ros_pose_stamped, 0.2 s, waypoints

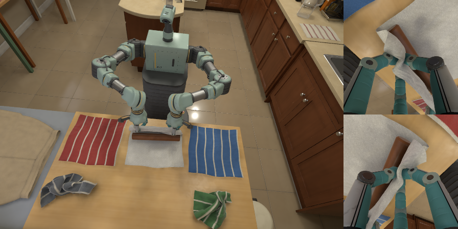R 577 -98 954, 6 0 -100, -100 0 -6, 0, tips 0 -11 146, 5 3 143, -5 2 143. L 572 94 954, 6 0 -100, 100 0 6, 0, tips 0 9 144, 5 -4 142, -5 -4 142. Base. Camera 1097 61 1848, -58 1 -82, -8 99 7
right_pose: {position: {x: 0.5771, y: -0.0977, z: 0.9538}, orientation: {x: -0.708, y: 0.705, z: -0.022, w: 0.021}}
right_gripper: {position: 0.0000}
right_thumb: {thumb_x: 0.0000, thumb_y: -0.0111, thumb_z: 0.1456}
right_index: {index_x: 0.0049, index_y: 0.0027, index_z: 0.1431}
right_middle: {middle_x: -0.0053, middle_y: 0.0025, middle_z: 0.1434}
left_pose: {position: {x: 0.5720, y: 0.0944, z: 0.9541}, orientation: {x: 0.706, y: 0.708, z: 0.021, w: 0.023}}
left_gripper: {position: 0.0000}
left_thumb: {thumb_x: 0.0000, thumb_y: 0.0089, thumb_z: 0.1439}
left_index: {index_x: 0.0053, index_y: -0.0035, index_z: 0.1418}
left_middle: {middle_x: -0.0050, middle_y: -0.0042, middle_z: 0.1419}
base: {forward: 0.0000, left: 0.0000, turn_left: 0.000}

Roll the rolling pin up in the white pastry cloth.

right_pose: {position: {x: 0.6070, y: -0.0953, z: 0.9438}, orientation: {x: -0.709, y: 0.706, z: -0.008, w: 0.008}}
right_gripper: {position: 0.0210}
right_thumb: {thumb_x: 0.0000, thumb_y: 0.0116, thumb_z: 0.1308}
right_index: {index_x: -0.0189, index_y: -0.0112, index_z: 0.1232}
right_middle: {middle_x: 0.0197, middle_y: -0.0114, middle_z: 0.1225}
left_pose: {position: {x: 0.6019, y: 0.0968, z: 0.9441}, orientation: {x: 0.706, y: 0.708, z: 0.009, w: 0.007}}
left_gripper: {position: 0.0137}
left_thumb: {thumb_x: 0.0000, thumb_y: -0.0098, thumb_z: 0.1319}
left_index: {index_x: -0.0155, index_y: 0.0089, index_z: 0.1244}
left_middle: {middle_x: 0.0151, middle_y: 0.0093, middle_z: 0.1245}
base: {forward: 0.0007, left: 0.0000, turn_left: 0.000}
